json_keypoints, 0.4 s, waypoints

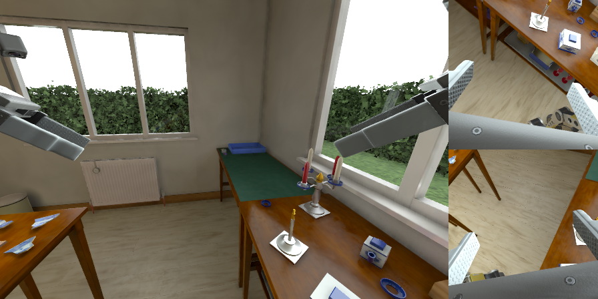R 390 -46 516, 30 73 -62, 93 -36 3, 110. L 257 373 491, 62 -40 -68, -48 -87 7, 110. Base. Head 24 17. Camera 126 37 560, 88 39 -29, 40 -91 0
{"right": {"points": [354.3, -133.4, 590.0, 329.8, -22.8, 513.9, 450.9, -69.9, 517.5]}, "left": {"points": [183.2, 421.4, 572.1, 225.7, 316.8, 495.5, 288.6, 430.2, 485.9]}, "base": [0.0, 0.0, 0.000], "head": [0.416, 0.295]}

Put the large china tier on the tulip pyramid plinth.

{"right": {"points": [353.5, -133.3, 590.4, 329.2, -22.6, 514.4, 450.3, -69.8, 518.1]}, "left": {"points": [182.7, 422.0, 572.0, 225.2, 317.3, 495.4, 288.1, 430.7, 485.7]}, "base": [42.5, 3.5, 0.149]}
